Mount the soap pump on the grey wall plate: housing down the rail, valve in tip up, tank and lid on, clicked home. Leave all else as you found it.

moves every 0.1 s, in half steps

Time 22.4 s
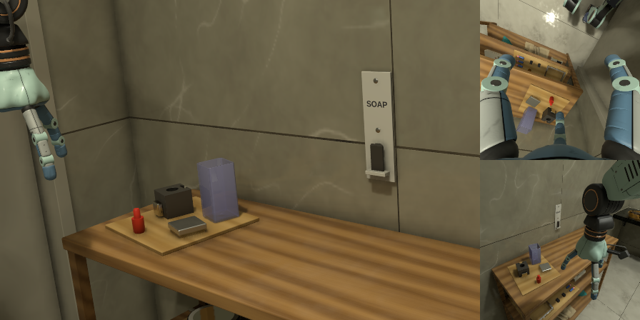C514 R411556508501600500440501580142t500418647i571541647m429541647e347444476

hold
B501499500
B503496501
B507491503
B511486504
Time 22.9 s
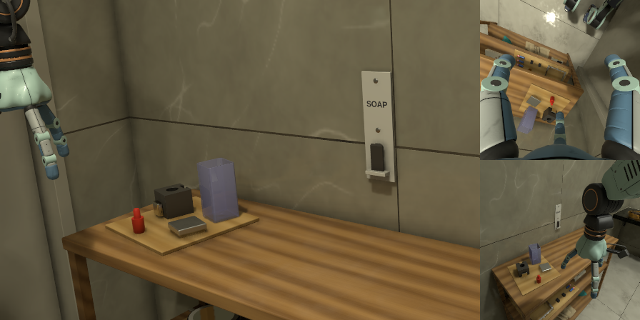C514 R412556508501600500440501580142t500418647i571541647m429541647e349444476

B514482505
B516479506
B519475507
B522472507
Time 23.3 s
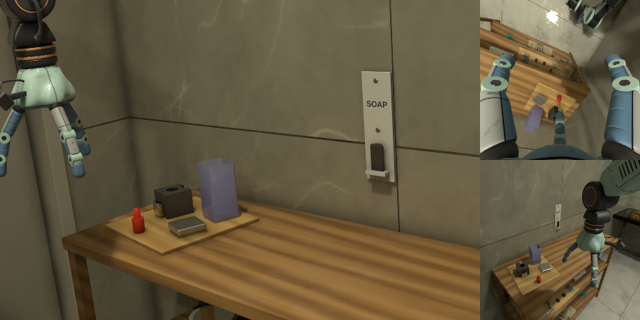C514 R423556506501600500438501579142t500418647i571541647m429541647e360444473

B524470508
B526468509
B528465510
B528464510
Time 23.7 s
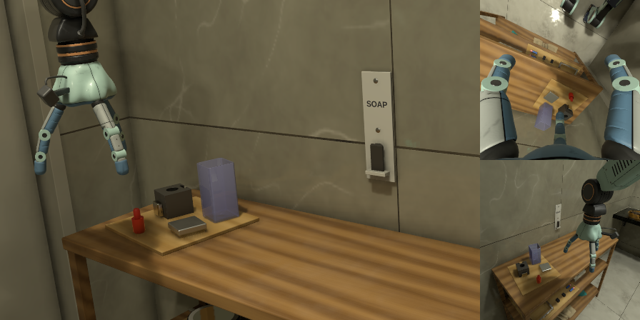C514 R440556504501600500436501577142t500418647i571541647m429541647e377444469

B528463510
B529463510
B529463511
B529464510
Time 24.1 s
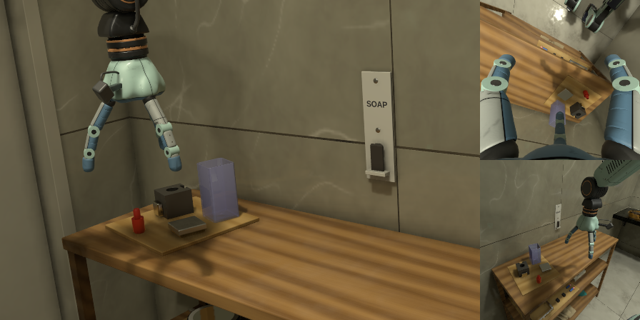C514 R459556502501600500434501575142t500418647i571541647m429541647e397444466

B528465510
B526467509
B524469509
B522472508
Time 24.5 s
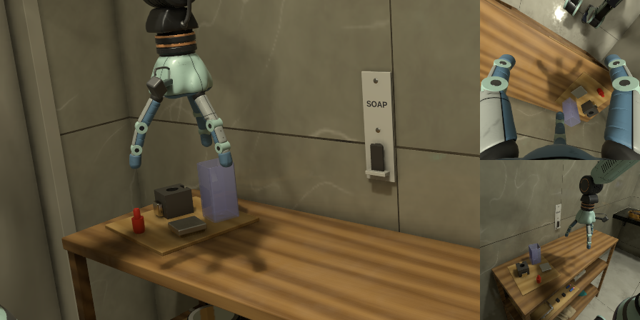C514 R476556501501600500432501573142t500418647i571541647m429541647e415444463

B520475507
B517479506
B514482505
B511486504
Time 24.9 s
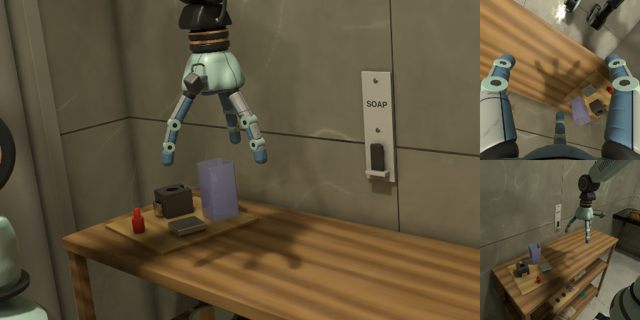C514 R487556501501600500430501572142t500418647i571541647m429541647e428444461

B507490503
B504495501
hold
hold
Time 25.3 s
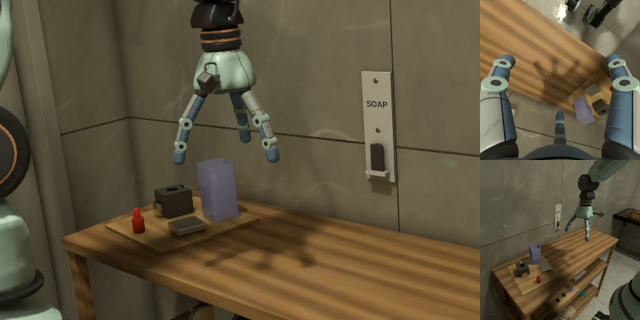C514 R491556501501600500430501571142t500418647i571541647m429541647e431444461

hold
hold
hold
hold
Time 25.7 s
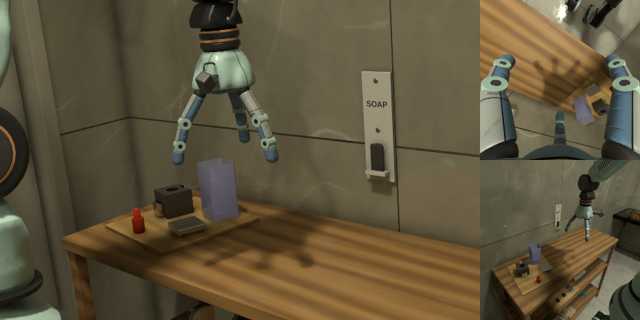C514 R490556501501600500430501571142t500418647i571541647m429541647e431444461

R499478502t500504500i496498500m504498500
R498460508500506500500t500512500i490494500m510494500
R495474532499528497500i490494500m510494500
R491500559499550495500t500510499i491495499m509495499
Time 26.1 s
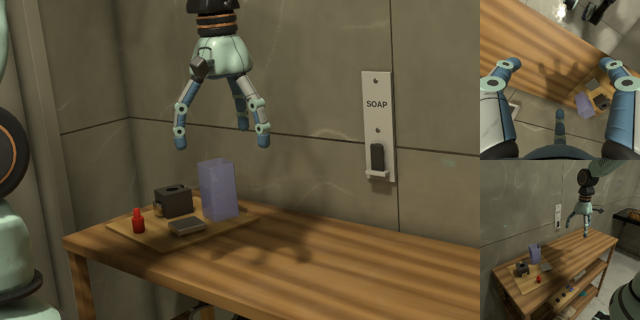C514 R490551504502600500437501578127t500428647i562536647m438536647e429444460

R486522580498564492500t500506500i491495500m509495500
R478532589501572491500t500505500i490495500m510495500
R470534594503572490500t500505500i490494500m510494500
R464534593507570492500t500507500i490494500m510494500
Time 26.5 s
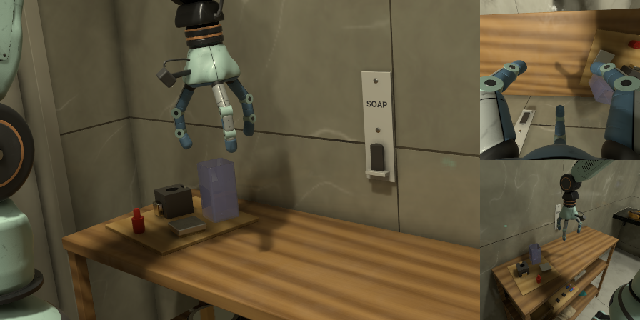C514 R486557523508600497483504599105t500436647i551529647m449529647e435447469

R458532591510568492500t500508500i496498500m504498500
R450532589512568491500t500508500i497498500m503498500
R445530586514564492500t500508500m502499500
R441530581515560495500t500506500i485491498m515491498
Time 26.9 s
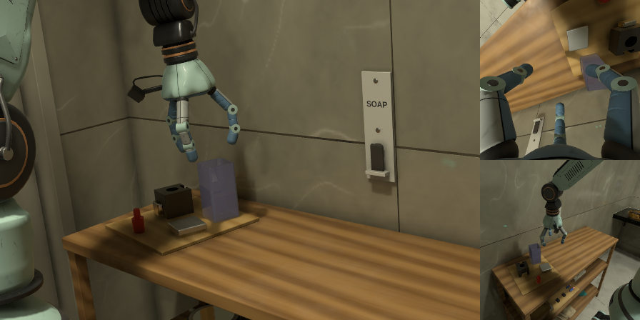C514 R476564543513599499533496594090t500446647i545526647m455526647e436451480

R436530578516560496500t500501500i499499500m501499500
R431528573517558498500t500502500i498499500m502499500
R428526571519556499500t500501500i506504501m494504501
R427528566519552499500t500501500i504502500m496502500
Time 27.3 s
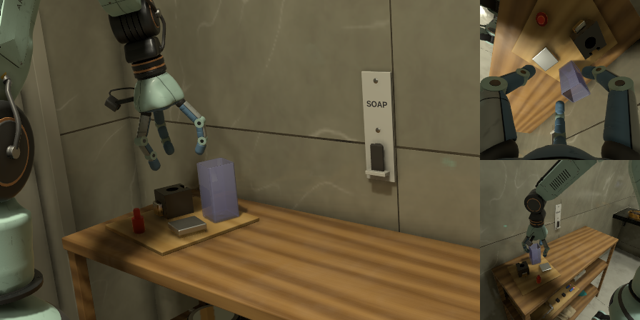C514 R461570560517598505569485570081t500449647i541524647m459524647e434455490

R439536561516546500500
R456544555512536503500
R485550545508520502500
R508554530504508500500
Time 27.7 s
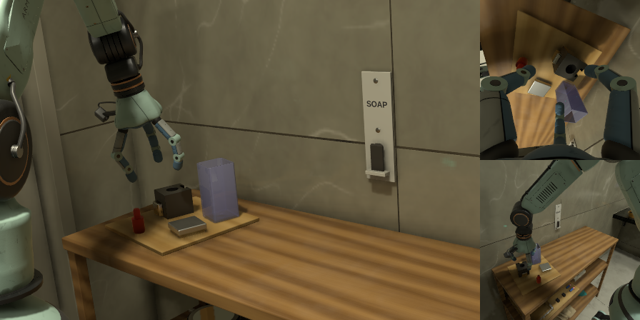C514 R452579572518598509585480548086t500449647i544525647m456525647e432461501

R517546519
R514530513
R508514507
hold
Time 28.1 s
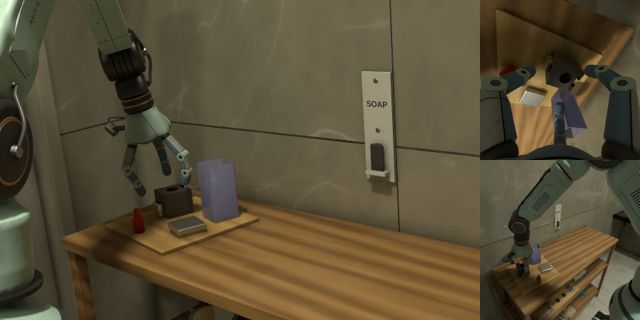C514 R454586576518598510586479547086t500449647i544525647m456525647e433466506

hold
hold
R501518503502502501500t500505500i496498500m504498500
R500536507502504501500
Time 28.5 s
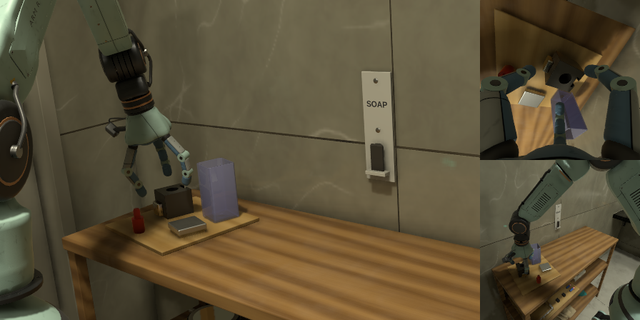C514 R454588576518598510586479547085t500450647i544525647m456525647e434467507

R502540508t500505500i496498500m504498500
R501536505t500505500i496498500m504498500
R502530501t500505500i496498500m504498500
R500522500t500505500i496498500m504498500
